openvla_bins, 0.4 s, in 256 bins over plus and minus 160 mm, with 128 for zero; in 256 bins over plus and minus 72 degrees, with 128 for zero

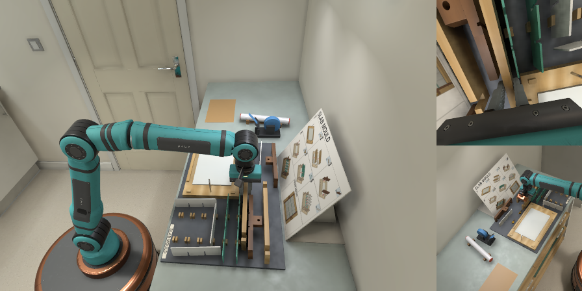R 103 173 1027, 7 77 63, -99 -1 13, 19. Camera 845, -7 -77 -63

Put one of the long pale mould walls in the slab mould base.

128 122 123 128 128 128 0
